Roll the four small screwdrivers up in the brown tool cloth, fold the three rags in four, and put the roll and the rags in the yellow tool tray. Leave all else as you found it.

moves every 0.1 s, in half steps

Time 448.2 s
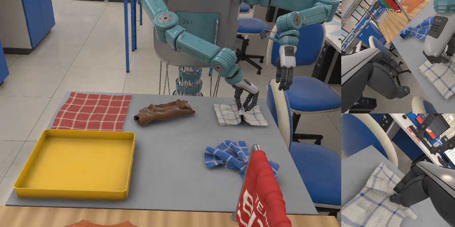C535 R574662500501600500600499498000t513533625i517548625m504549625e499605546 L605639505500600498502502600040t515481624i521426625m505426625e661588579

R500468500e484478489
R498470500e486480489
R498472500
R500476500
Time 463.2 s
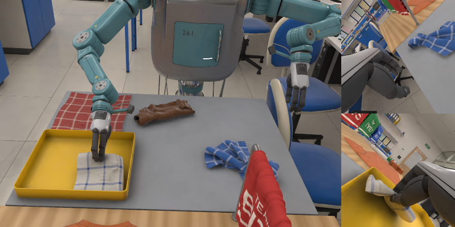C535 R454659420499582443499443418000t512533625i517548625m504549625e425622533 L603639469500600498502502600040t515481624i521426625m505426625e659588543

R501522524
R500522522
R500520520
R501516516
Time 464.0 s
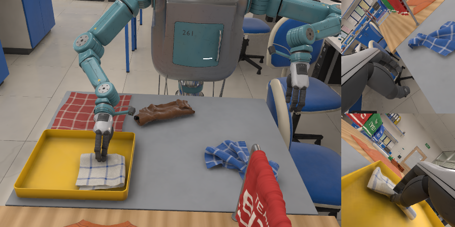C535 R454666427499583444499443418000t512533625i517548625m504549625e423626539 L603639469500600498502502600040t515481624i521426625m505426625e659588543

hold
hold
R501502496500502500500
R502502491500504500500
R502500489500504500500
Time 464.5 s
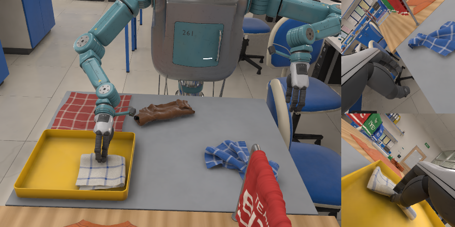C535 R454667426498583444498443418000t512533625i517548625m504549625e424627538 L603639469500600498502502600040t515481624i521426625m505426625e659588543

R500500490500504500500e506496489
R498500490500504500500
R500500492500504500500
R501500496500504500500
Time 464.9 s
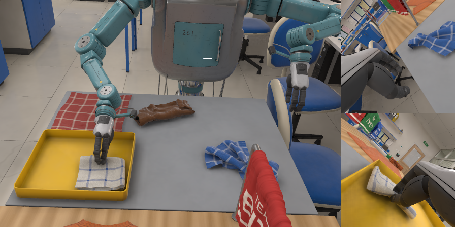C535 R454667424497583444495444418000t512533625i517548625m504549625e426626536 L603639469500600498502502600040t515481624i521426625m505426625e659588543

hold
hold
hold
R500500500502500500500t504517495i502491497m500499499
R500498500504500499500t504505498i503503500m500509500
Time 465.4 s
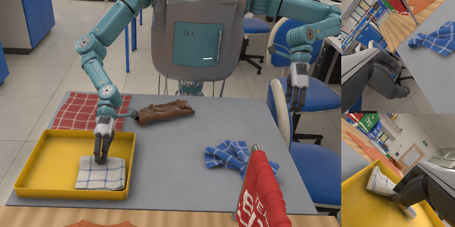C535 R454667424496583444494444417000t512533625i518548625m504549625e426626536 L603639469500600498502502600040t515481624i521426625m505426625e659588543

R498496500506500499500t503491500i503520502m500517501
R498496502508500500500t502486499i502526501m500519500
R501496504512500500500t501485500i501523499m500516500
R501494506514500499500t500492500i501512499m500510500
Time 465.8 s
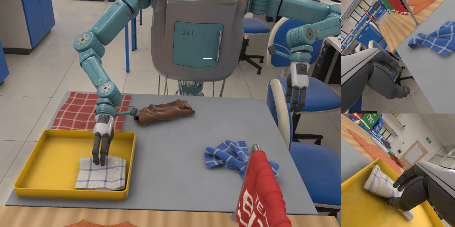C535 R454666425496585448494448415028t515524624i521567626m504567625e425623534 L603639469500600498502502600040t515481624i521426625m505426625e659588543

R501494514518500499500
R500492520522500498500
R500482522526500497500
R499472518530500498500t500501500
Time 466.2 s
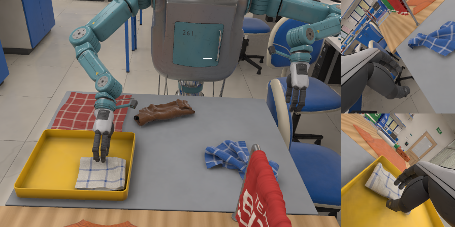C535 R454665428497592461493461408040t515519624i521574626m504574625e421617533 L603639469500600498502502600040t515481624i521426625m505426625e659588543

R502462510530500498500
R505456503528500497500
R514452499524500497500
R522454496522500498500e516462466
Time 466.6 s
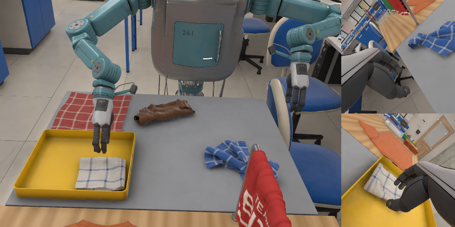C535 R455655431499598482493482402040t515520624i521574626m504574625e421609527 L603639469500600498502502600040t515481624i521426625m505426625e659588543

R518472497514498499500
hold
hold
hold
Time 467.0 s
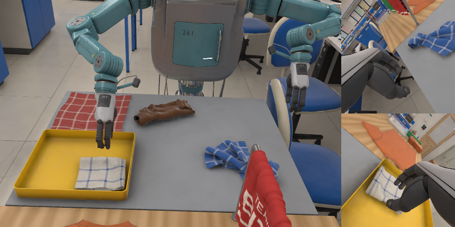C535 R457652431499599489494489401040t515520624i521574626m504574625e423605524 L603639469500600498502502600040t515481624i521426625m505426625e659588543

R528494499502492500500t500497500i500502500m500503500 L488504492500502500500t500502500i500497500m500497500
R557490499502484502500t500494500i500506500m500506500 L477508484502506500500t500506500i500494500m500494500
R571490499502478502500t500494500 L470512479502508500500
R569494499502478502500 L470514479500506500500
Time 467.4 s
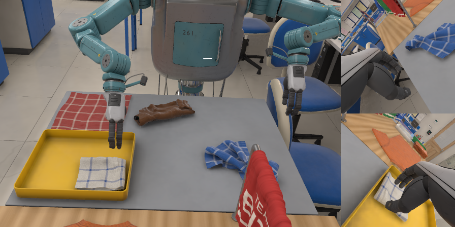C535 R465650431499599490502490401047t515516624i521578626m504578625e426605521 L600640467500600499505501600048t515484624i521422625m504422626e657590539

R569494497502478502500 L470514479500506500500
R569496497502478502500 L472512479500508500500
R569498497502480502500 L473514479500508500500
R569498499502480500500 L474516481500506500500
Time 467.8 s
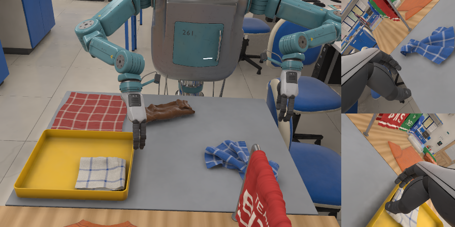C535 R482649430500600492520492402051t515514624i521580625m504580625e433605517 L593643462500600499511501599052t515487624i521420625m504420626e653592533

R569500499502480500500e534494477 L472516481500508500500
R567502497502480502500 L472516481500508500500
R568504495502480502500 L474516481498508500500
R568504495502480500500 L473518479498508500500
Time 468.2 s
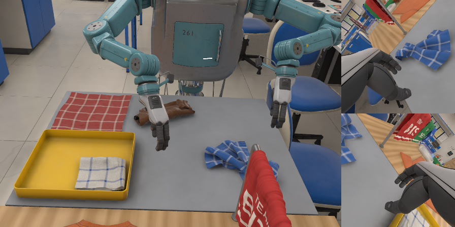C535 R495650430500600493532494406051t515514624i521580625m504580625e442605512 L588646458500600499516501599052t515487624i521420625m504420626e649594528

R568506495502480500500 L473518479498508500500
R566508495502480502500 L474518481498508500500
R564510496500482502500 L476518482496508501500
R558510497500484500500 L478518482496508501500
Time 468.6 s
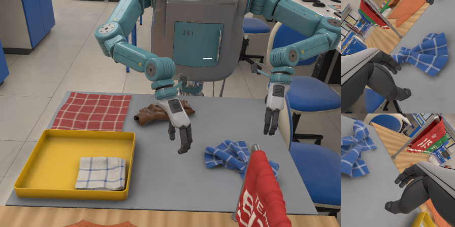C535 R511651429500600495547496412052t515514624i521580625m504580625e452605508 L581650453500600497523503597052t515487624i521420625m504420626e645597524

R549510499502486500500 L481516485498506500500
R540510496502488500500 L484512489498506500500
R530506496500492500500 L490508492
R520504498500494500500 L493506493498502500500
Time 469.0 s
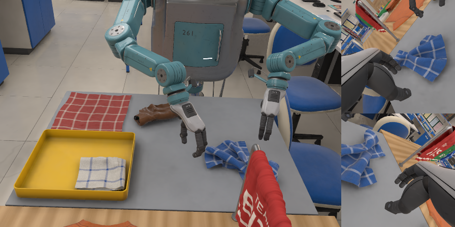C535 R520653429500600496555497417052t515514624i521580625m504580625e461605507 L578653451500600496526504596052t515487624i521420625m504420626e642598522

hold
hold
R500500500
hold
Rt500504500i500497500m500497500 Lt501496500i500503500m500503500
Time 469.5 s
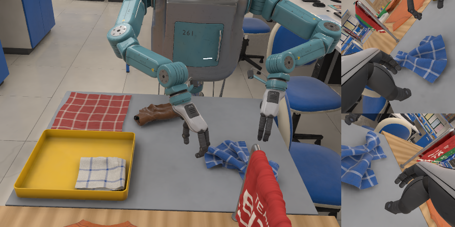C535 R521654429500600496556497417051t515514624i521580625m504580625e462605506 L578654450500600496527504596052t515487624i521420625m504420626e641599522

R506502501t500510500i500491500m500492500 L494502501502500500500t501491500i500508500m500509500
R515504501500498500500t500513500i500488500m500488500 L486504503t500487500i500512500m500512500
R523506502502496500500t500512500i500487500m500488500 L478506502502502500500t500489500i500512500m500512500e488496488
R527508503504494501500t500510500m500489500 L474508503504502499500t500490500i500511500
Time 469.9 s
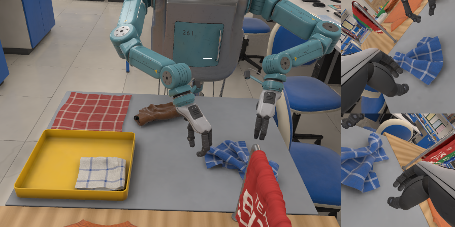C535 R525655429500600497558498418024t515527624i521566626m504567625e464605506 L574655451500600497528503596026t515474624i521433625m505433626e640599520

R529510503504494501500t500503499i500497499m500499499 L472510503504500499500t500496500i500505500m500506500
R531514502502494500500t500499500i500497500m500498500 L472514503t500497500i500504500m500504500
R529516503502494500500t500499500i500499500 L476518503502500500500t500499500i500501500m500501500
R527518503502494500500t501506499i499496499m500497500 L478518502t500497499i500504499m500501499
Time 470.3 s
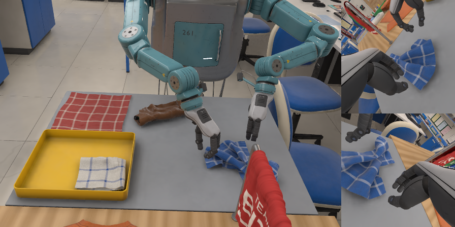C535 R531658430500600500561500421020t515529624i521563625m504564625e471605506 L569658451500600499527501596017t515470624i521438625m505437626e636600517

R525520503t500501500i500498500m500498500 L480520502502500500500t500499500i500501500m500501500
R523522504500496500500t500501500 L482522503t500497499i500502499m500502499
R519522502500494502500t500506499i500496499m500497499 L488522502t500492498i500505499m500503499
R515522503t499500500i500499500m500499500 L490522502t500500501i500499500m499500500
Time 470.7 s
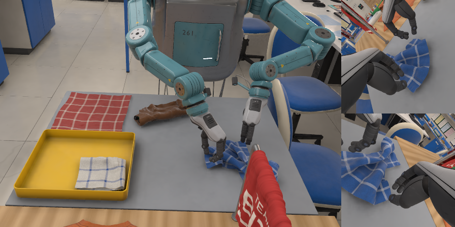C535 R535662430500600500564500423014t515532624i521560625m504562625e478606506 L566662452500600500527500596011t515466623i521441624m505439625e633603516

R513522504500496500500t500505499i500496499m500498499e515500501 L492522502t500499500i501500500m499500500
R507520503t500498501i500502501m500501501e510498500 L494520501t500503501i500496501m500499501
R506512499e508498500 L498514498i500498501
R504508501500498500500e506498501 L498508500
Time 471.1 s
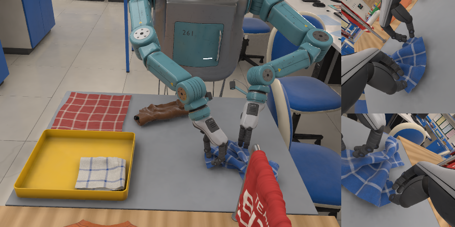C535 R537666431500600500565500424013t515533624i521561625m504562626e480606507 L565666452500600500527500596013t515467624i521438625m504439625e631605516

R502504500 L498504500
Ri500501500
hold
hold
R499508506 L500506500
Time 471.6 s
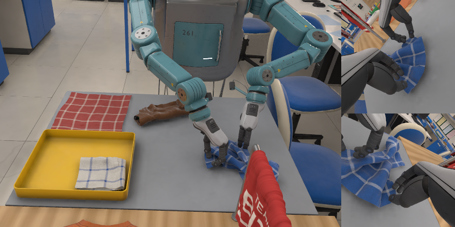C535 R537666431500600500566500425014t515532624i521562626m504562626e481606507 L564666452500600500527500596014t515467624i521438626m504439626e631605516

R500512512 L500512500
R500514510 L500514500
R499512504 L500512500
R500512502 L500512500
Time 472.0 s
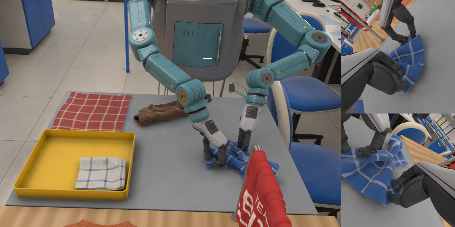C535 R537669433500600500566500425014t515532624i521562626m504562626e479608507 L564669452500600500527500596014t515467624i521438626m504439626e631606516

R500510502 L500510500
R500508502 L500508500
R500506500 L502506500
R496506499500504500500
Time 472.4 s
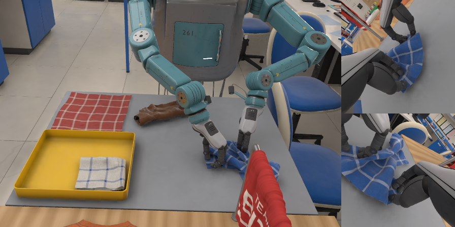C535 R537670433500600500566500425014t515532624i521562625m504562626e480608507 L564670452500600500528500596014t515467624i521438626m504439625e630607516

R494506499500508500500e489496498 L502502500500498500500m500499500
R487506498500512500500 L504502501
R485506499500516500500t500499500 L506502501500496500500
R481506498500520500500 L506502501
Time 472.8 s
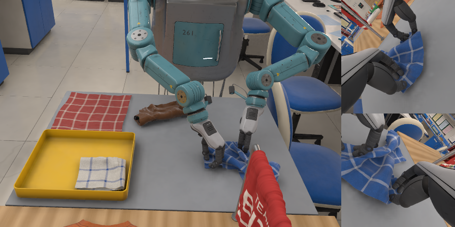C535 R536670433500600499560499420013t516533624i521561625m504562625e477608507 L565670452500600500526500597014t515467624i521438626m504438625e631607517

R481506498502520502500t499498500m500500499 L506502501502496500500
R481506498502520502500 L506502501
R484506499500522500500 L506502501500498500500i500500499
R484506499500522500500m500500501 L509502502500498500500m499500500
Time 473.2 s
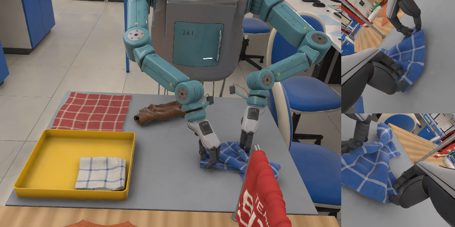C535 R532670432501600500547500412014t515532624i521561625m504561625e473608507 L566671453500600500524500597014t515467624i521439625m504438625e632607517

R484506499500522502500 L509502502500496500500
R484506499500520502500 L509502502
R484506501500520502500 L509502502500498500500
R483506507500522502500t499499501m500501500 L509502504500498500500t500501501i500500501
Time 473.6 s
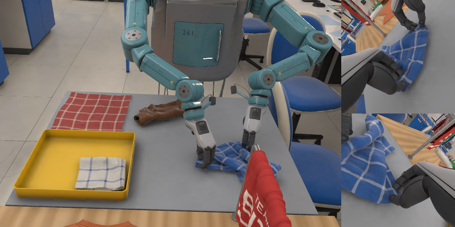C535 R530670432500600500533500406014t515532624i521561625m504561625e472608507 L568671453500600500522500598014t515467624i521439625m503439625e633608518

R484506513500522500500 L509502506500498500500t500498500m501501500
R485506519502522500500 L509502506500498500500t500493498i500503499m501503499
R486506523502522502500 L512502508502498500500t500491497i500505498m501504499
R486506525500520502500t500497501 L512502508502498500500t500495499i500503499
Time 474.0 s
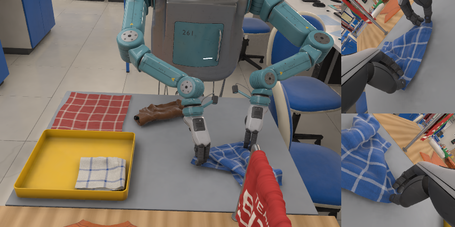C535 R527670436500600500518500402014t515533625i521562625m504562625e468609507 L570671455500600500520500598005t516461623i521441624m504441624e635608519

R488506525500518500500 L510500508500498500500t500500501i500500501m500500501e509492504
R490506522500516500500t500497500 L507500507t500503501i500498501
R492506520500512502500 L507500505500498500500m500500501
R493506516502508502500e492498500 L507502503
